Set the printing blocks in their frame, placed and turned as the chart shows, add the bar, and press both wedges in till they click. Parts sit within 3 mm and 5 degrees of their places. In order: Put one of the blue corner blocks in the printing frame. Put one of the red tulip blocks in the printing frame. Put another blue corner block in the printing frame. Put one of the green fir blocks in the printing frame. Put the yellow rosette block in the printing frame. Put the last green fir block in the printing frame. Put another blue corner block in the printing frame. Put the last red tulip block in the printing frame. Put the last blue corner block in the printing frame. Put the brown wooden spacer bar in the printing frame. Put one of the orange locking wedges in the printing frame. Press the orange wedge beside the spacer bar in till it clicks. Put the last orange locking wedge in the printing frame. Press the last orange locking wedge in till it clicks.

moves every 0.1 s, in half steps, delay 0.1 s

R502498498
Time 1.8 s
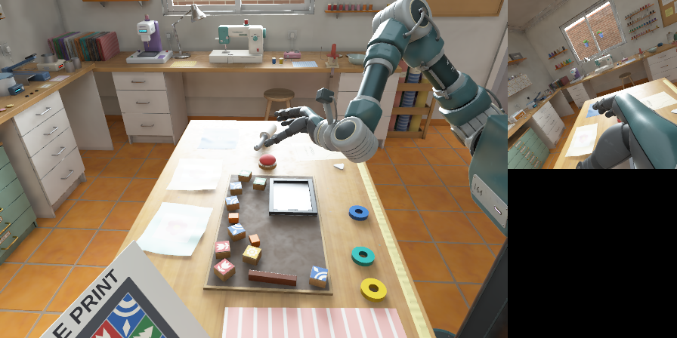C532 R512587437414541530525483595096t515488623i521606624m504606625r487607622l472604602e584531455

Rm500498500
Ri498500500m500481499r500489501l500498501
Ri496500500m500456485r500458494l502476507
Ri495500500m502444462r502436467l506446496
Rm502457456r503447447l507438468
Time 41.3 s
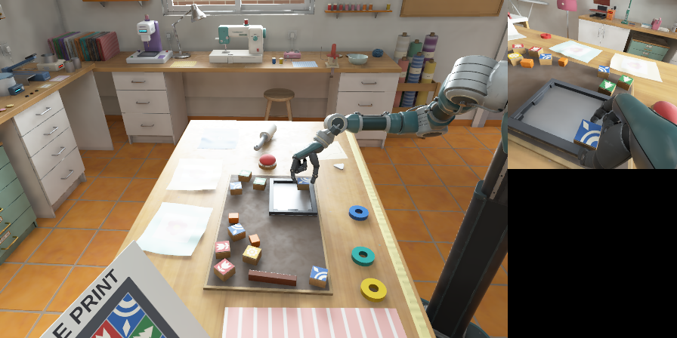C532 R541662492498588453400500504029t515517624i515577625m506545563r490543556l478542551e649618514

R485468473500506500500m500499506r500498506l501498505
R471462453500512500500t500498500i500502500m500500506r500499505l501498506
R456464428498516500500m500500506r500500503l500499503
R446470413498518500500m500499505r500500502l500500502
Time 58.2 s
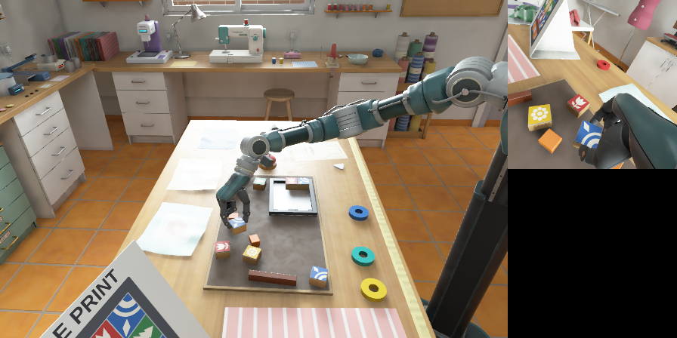C532 R486657435517594470413500451021t515521624i515571625m507544564r490541557l479540552e574609495

R539466558500470500500r499501499
R542474568500464500500
R544482572500462500500
R544488574500460500500
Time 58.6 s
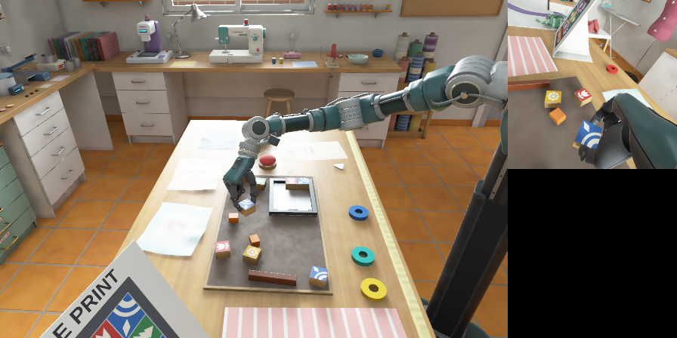C532 R494651448522594474426499433022t515521624i515571625m507545562r490542556l478541551e577606501

R546496573500460498500
R546498571500460498500
R546500571502462500500e500480514
R546500571502462500500
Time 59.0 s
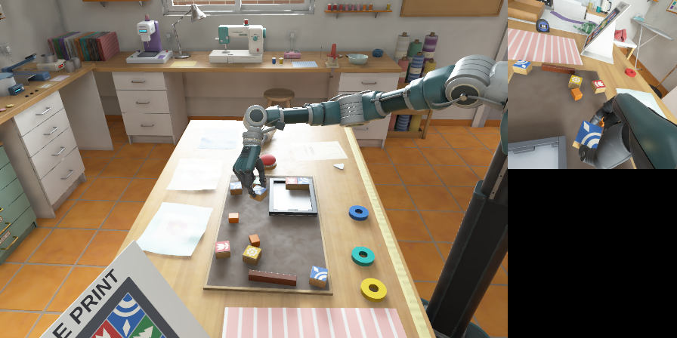C532 R502650462528594480444499417022t515521624i515571625m507545562r490542556l478541551e580604505

R546502573500460500500
R546504571500460498500
R548508571502462498500
R546510569502462498500
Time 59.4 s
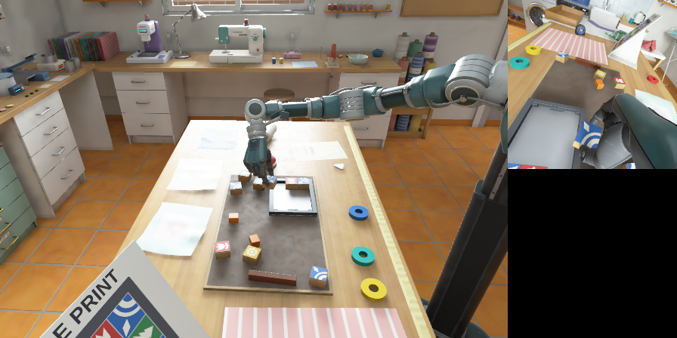C532 R511650477532594489469499405022t515521624i515571625m507545562r490542556l478541551e581601508

R541512560502468500500
R531508541500476500500
R521506524500486498500
hold
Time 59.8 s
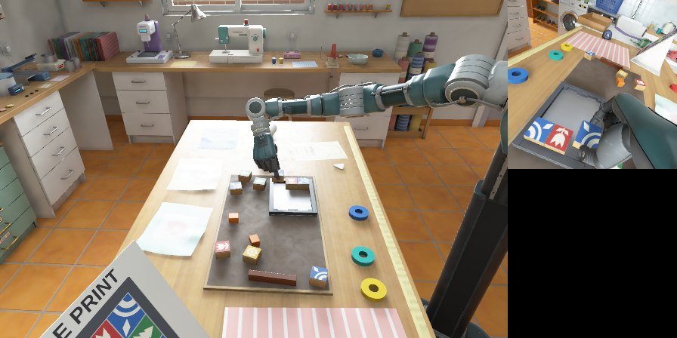C532 R519653491534594497493499400022t515521624i515571625m507545562r490542556l478541551e581598509

R504500502502498500500
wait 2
R504498498
hold
R504506496
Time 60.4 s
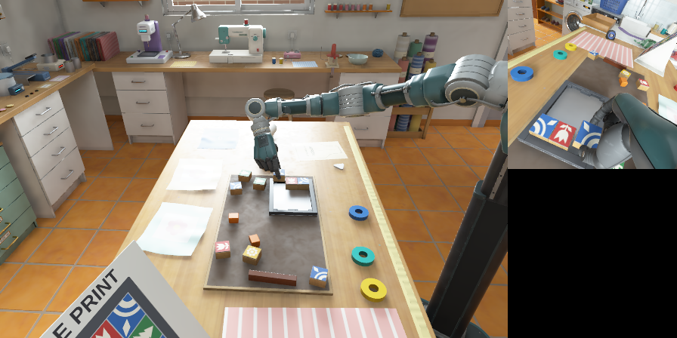C532 R519653492534594498495500400022t515521624i515571625m507545562r490542556l478541551e580598509

R505516493
R508522495
R510522497
R510516497
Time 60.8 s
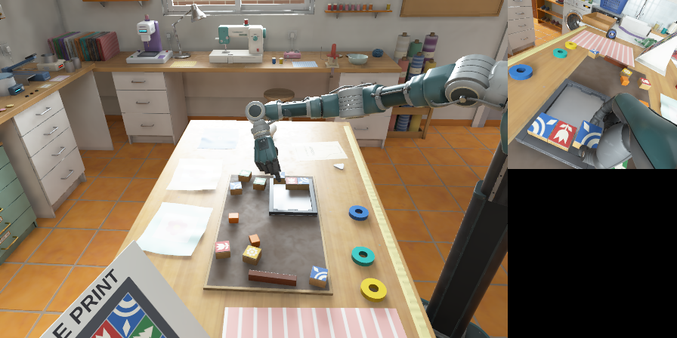C532 R520656491534594498495500400022t515521624i515571625m507545562r490542556l478541551e581599509

R510512497t500514497r500501499
R506512499
R504518500
R504516504
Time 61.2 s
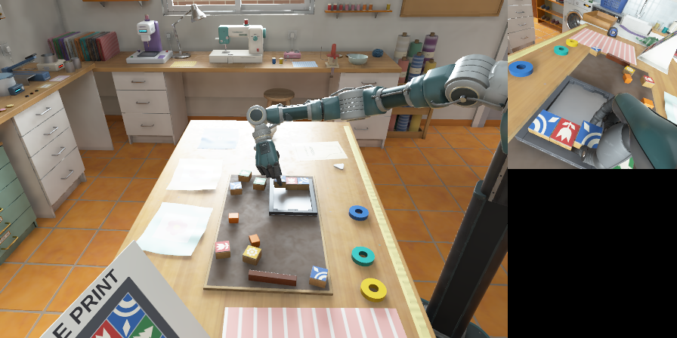C532 R521660491534594498495500400022t514521624i514571625m507545562r490543556l478541551e581601508

R505510508t501510498i502489498
R503504508t500503499i501496499
R503500506t500499500i500501500
Rt500499500
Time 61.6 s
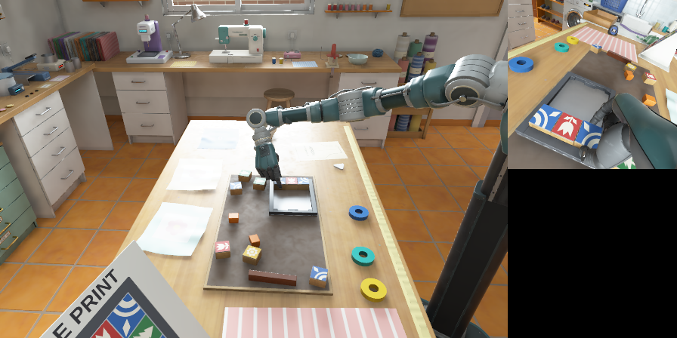C532 R521662492534594498494500400022t514521624i515571625m507545562r490543556l478541551e580601507

R504498502t500498500i500502500
Rt500497500i500502500
Rt500496500i500504500
hold
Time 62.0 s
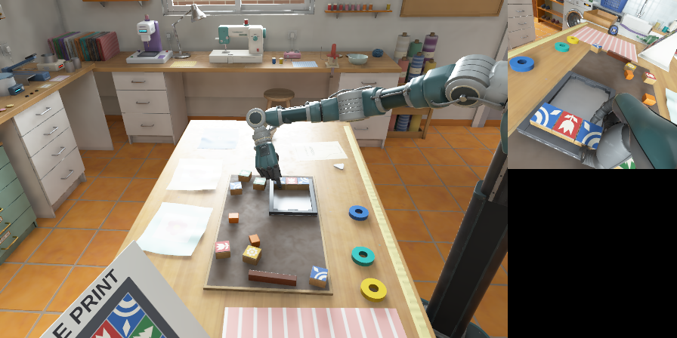C532 R521662493534594498495500400026t514519624i515575625m507545562r490543556l478541551e580601507

R504498498t500497500i500502500
R504498496
Rt500500501m500499504r500499502l500499502
R504498496m500498507r500498506l500498505
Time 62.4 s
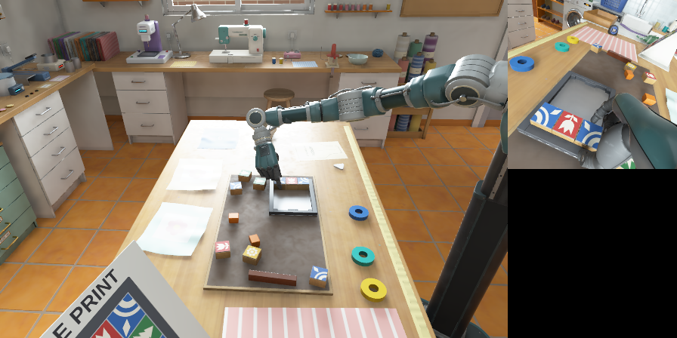C532 R521662493534594498495500400031t514516624i514577625m507545562r490543556l478541551e580601507

Rt501501500m500498508r500499504l500499504
Rm500500506r500499503l500500503
Rr500500502l501500502
R504492498
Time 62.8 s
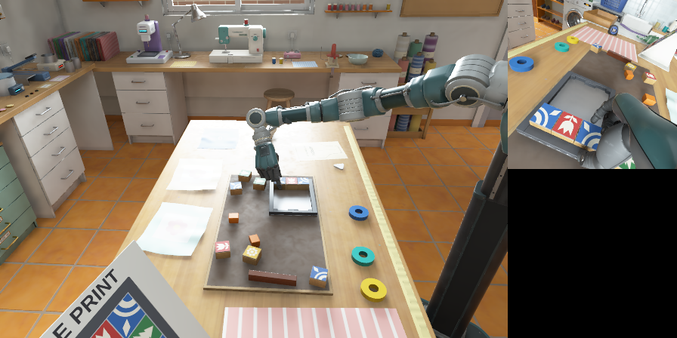C532 R520662492534594498495500400030t515515624i514577625m507543570r490541560l478540555e580601507

R504484498r500500502e496488504
R502474500500504500500m500500501r500500502l500500502
R497466506500514498500m500500502r500500502
R491466511500524496500t500499500i501501500r500500502
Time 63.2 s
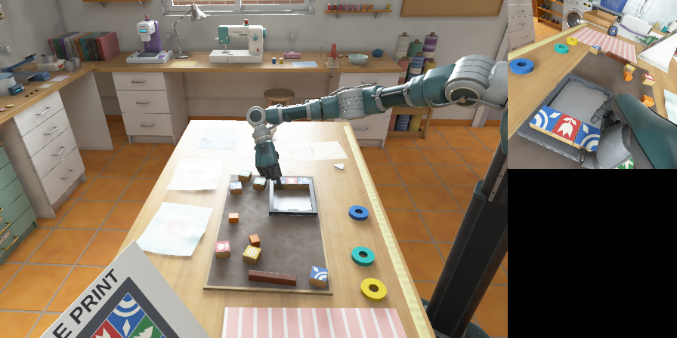C532 R520660492534594498493500400030t515516624i514577625m507544572r490541563l479539557e581599509

R485474514500532496500r500500502l501500501
R484480516500536496500
R482482516498538496500i500501500r500499501
R482482516498538496500m500500501
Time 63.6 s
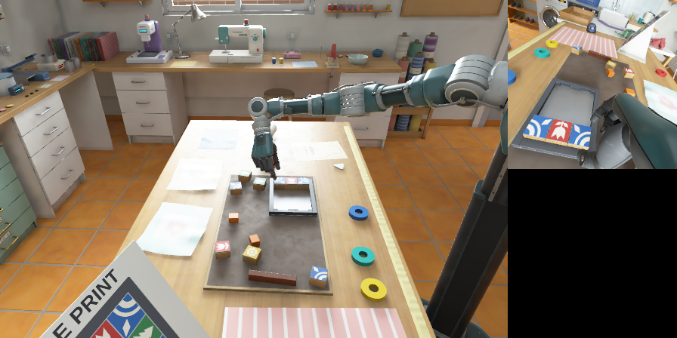C532 R517654495536593491476500403030t515516624i515578625m507544574r490541565l479539559e582598511

R482486516498538496500
R484490516498538496500t500499500
R484494516498538496500
R484498516498538496500
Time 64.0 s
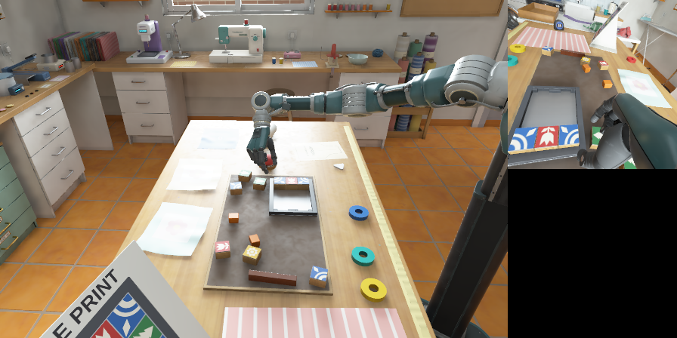C532 R512651498534591478447499415031t515515624i515579625m507544574r490540566l479539559e585599512

R482498516498538496500
R484498516498540496500
R483498514498540498500e515504508
R484500516496538498500e515502506
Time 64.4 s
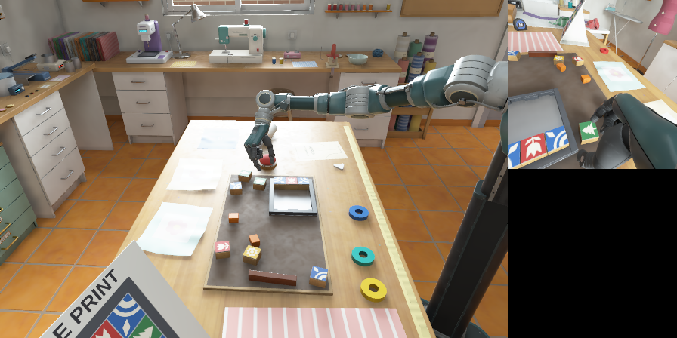C532 R508651502530590469428500431032t515515624i515579625m507544574r490540566l479539559e588601514

R484500516496538498500
R484500516496538498500
R483500514496538498500
R483498514496538498500
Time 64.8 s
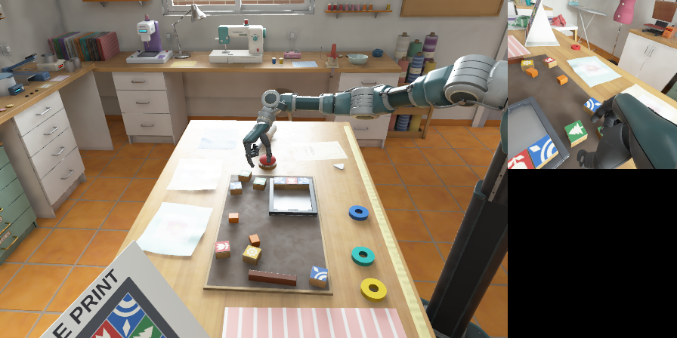C532 R504651505521589459411500454032t515515624i515579625m507544574r490540566l479539559e593603516

R483500514496538498500
R483502514496538498500
R483504514496540500500
R483506514496540500500
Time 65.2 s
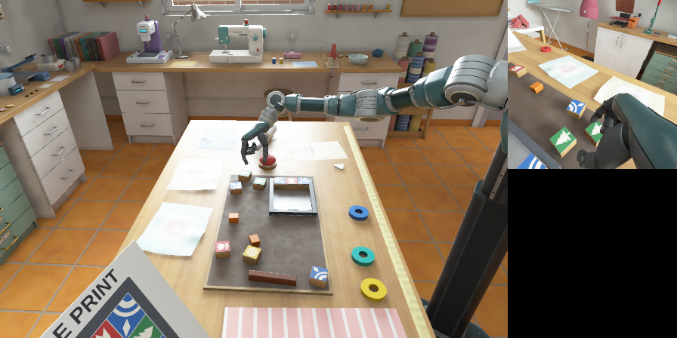C532 R499651509508587451401500484032t515515624i515579625m507544574r490540566l479539559e598605517

R485510514496538500500
R485510514496538500500
R485510512496538500500
R487506509496532502500
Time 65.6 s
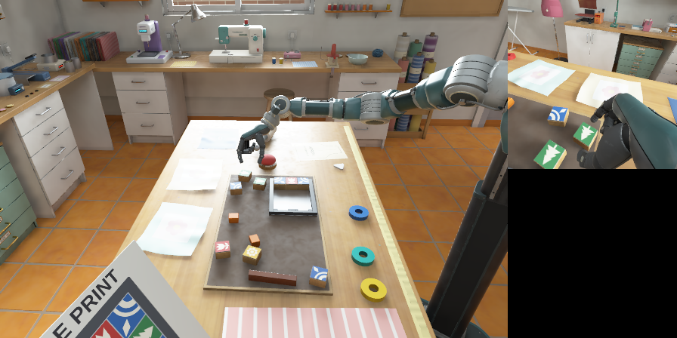C532 R495653512494585448401500512032t515515624i515579625m507544574r490540566l479539559e602608517

R491506507496524502500e504500502
R494502503498514500500e498496502
hold
hold
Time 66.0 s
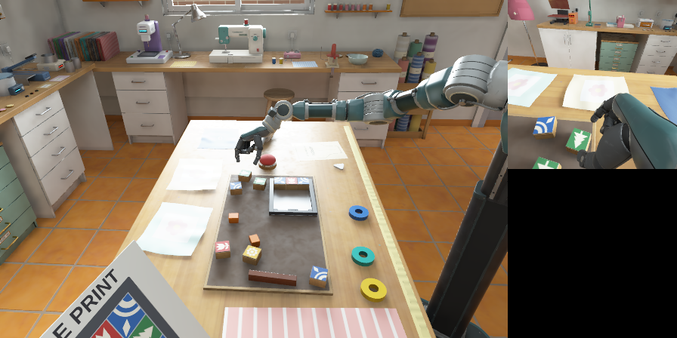C532 R492655514484584448405500530032t515515624i515579625m507544574r490540566l479539559e604608518

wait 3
R502500498
R500500498
hold
hold
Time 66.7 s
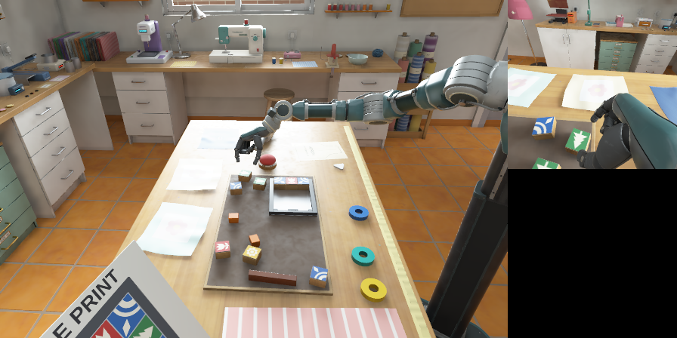C532 R492655514484584448405500530032t515515624i515579625m507544574r490540566l479539559e604608518

hold
R501506492
R500514486
R498524480
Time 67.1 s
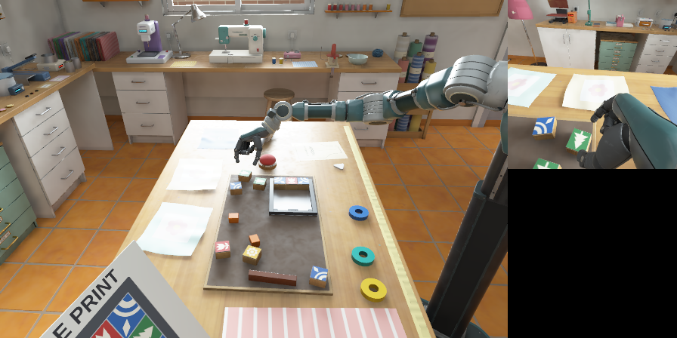C532 R491655514484584448405500530032t515515624i515579625m507544574r490540566l479539559e604609518

R497530476500502500500
R498532478
R500528484t500503500i500497500
R501520492t500505500i500495500
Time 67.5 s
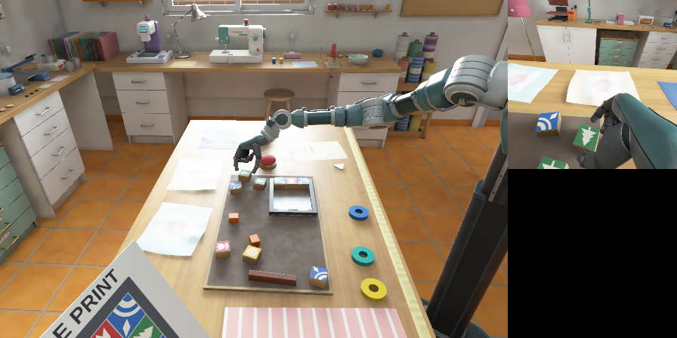C532 R491662509483584448405500531032t515515624i515579625m507544574r490540566l479539559e603611515

R502512496
R502504498t500504500i500495500
Rt500504500i500495500
Ri500495500
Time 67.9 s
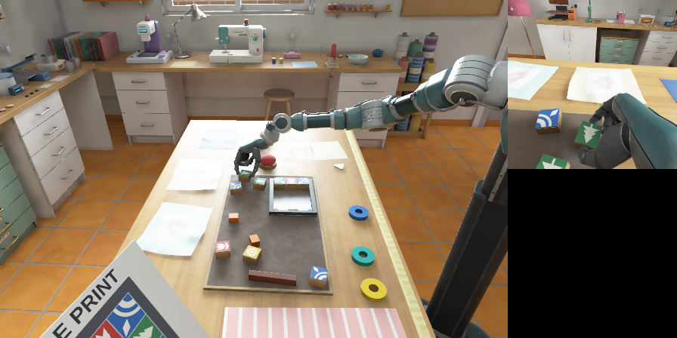C532 R490665509483584448405500531024t515519624i515573625m507544574r490540566l479539559e603613514

Rt500499500i500499500
Rt500505499i500494499m500500499
R502490498t501511498i501489497m500500497r500500497l500500497
R504478498t501515497i501486496
R508462495i502487497m500500497r500500497
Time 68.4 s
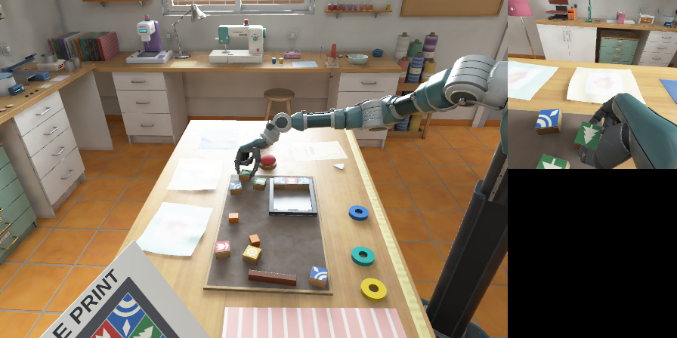C532 R491664509483584448405500531022t515520624i515571625m507544573r490540565l479539559e603613514

R515452490502498500500t501515497i502487497m500500497r500500497l501501498
R536450478500494500500m500500497l501501498
R557456466500490500500m500500497r500500497l501501498
R576468455500488500500m500500497r500500497l500500498e565496521
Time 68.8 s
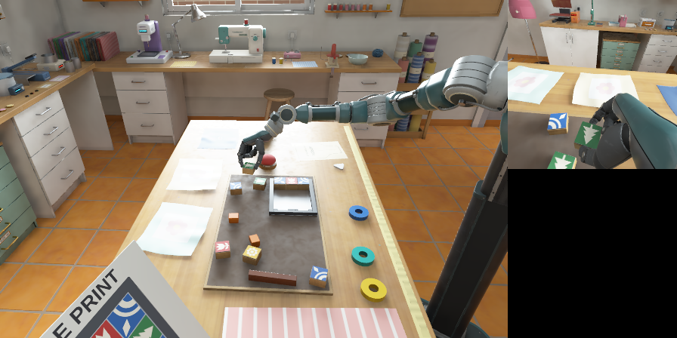C532 R494655507484584448404500529021t515521624i515571625m507544569r490540561l479540555e608610518

R583478451500488500500e570498516
R589490448498486500500m500500497r500501497l500500498e571508508
R589496446498484500500e571530488
R591502446500484500500m500500497l500501498e570534480
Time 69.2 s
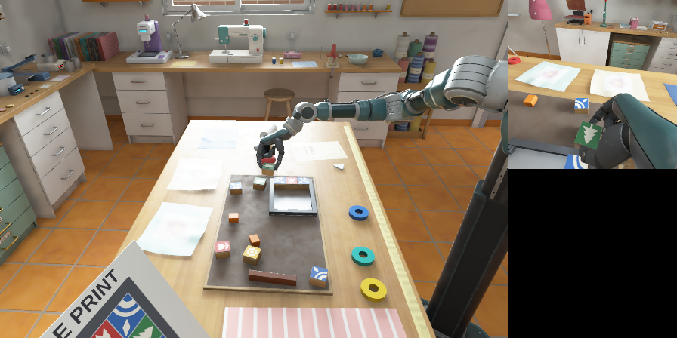C532 R513650496489584447402500520022t515521624i515571625m507544566r490540558l479540553e623610522

R589504446500486500500
R587510448500486500500m500501498r499502499
R581514451498486498500e563528471
R564512461498490498500e547532467
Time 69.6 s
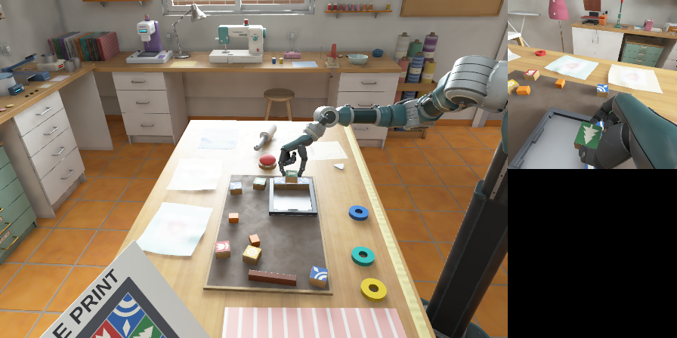C532 R532652486494584447401499510022t515521624i515571625m507544563r490542556l478541551e639614519

R541508471500492500500
R519506486
hold
R500500498
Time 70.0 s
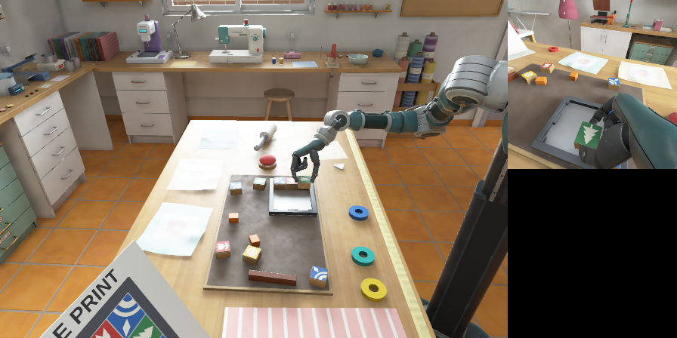C532 R540653481496584446400499506022t515521624i515571625m507545563r490542556l478541551e647619514

hold
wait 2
R500506496
R498514496500502500500
R498524496
